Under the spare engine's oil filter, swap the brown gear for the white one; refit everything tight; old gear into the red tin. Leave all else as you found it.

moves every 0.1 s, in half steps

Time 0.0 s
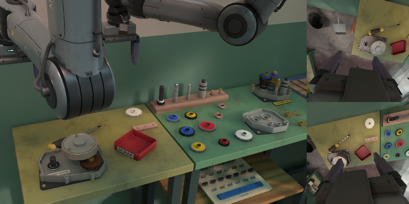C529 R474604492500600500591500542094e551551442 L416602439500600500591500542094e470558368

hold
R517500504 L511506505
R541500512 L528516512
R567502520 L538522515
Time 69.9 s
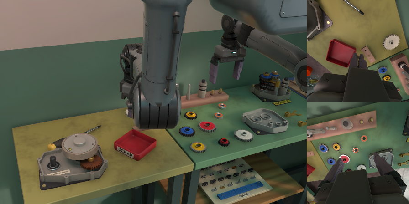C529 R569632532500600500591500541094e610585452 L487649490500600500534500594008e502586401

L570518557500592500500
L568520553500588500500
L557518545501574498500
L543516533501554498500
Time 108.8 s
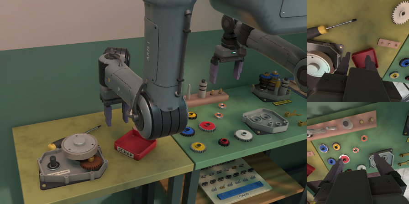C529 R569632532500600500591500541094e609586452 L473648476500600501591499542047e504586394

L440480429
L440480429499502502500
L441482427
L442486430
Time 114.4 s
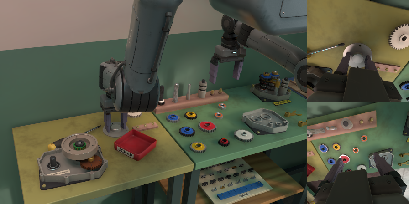C529 R569632532500600500591500541094e610586452 L472667495500600500591500541047e491583412

hold
hold
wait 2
L500488500
L500472500500502500485
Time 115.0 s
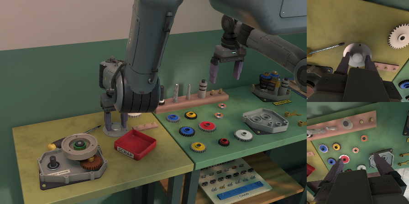C529 R569632532500600500591500541094e610586452 L472665495500600500591500541047e491583412

L499452494500510500500
L495436487500524500500
L485442470500556500500
L478456455498586499500
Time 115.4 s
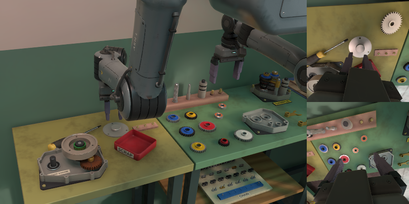C529 R569632532500600500591500541094e609586452 L470653491500600501599500511032e494585408

L475470446498600499500
L476478447500602500500e506502487
L476482447499600502500
L473486447499600502500
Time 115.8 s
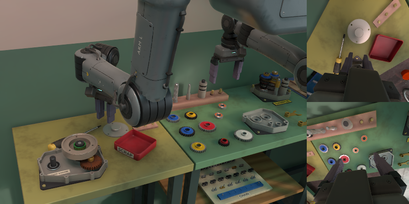C529 R569632532500600500591500541094e609585452 L465647479499600501579501439032e496585404

L475490448498602499500e531502495
L475490448498602499500e541504490
L479490446500600500500e539502486
L476490447499602502500e535502485
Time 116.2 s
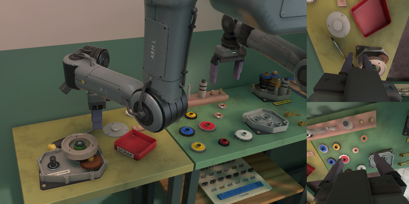C529 R569632532500600500591500541094e610585452 L460645469500600501524501403032e504586402

L475492448499602502500e532500486
L475496448500602500500e529500486
L475496448500602500500e524498490
L476498447499602502500e521498491
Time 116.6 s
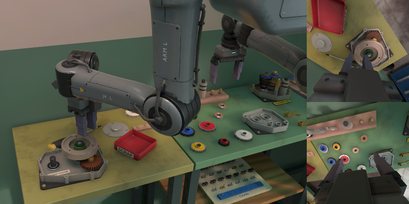C529 R569632532500600500591500541094e609586452 L454644456500600500441501419032e510585400

L477500450499598502500e514500490
L479504456500588500500e507498493
L487504474500554500500e502498494
Le499500492
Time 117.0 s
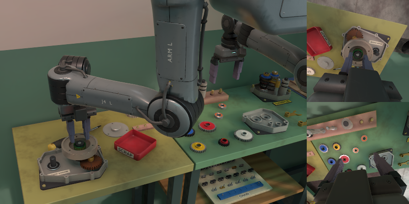C529 R569632532500600500591500541094e609585452 L450645448500600500409500458032e512585398

hold
L500500500500500500500
hold
hold
L500500503
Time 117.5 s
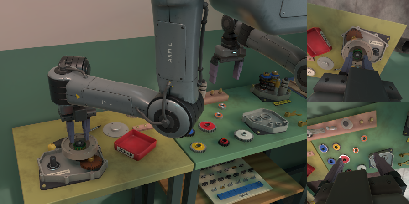C529 R569632532500600500591500541094e610585452 L450645448500600500409500458032e512585397

hold
hold
hold
L499510502
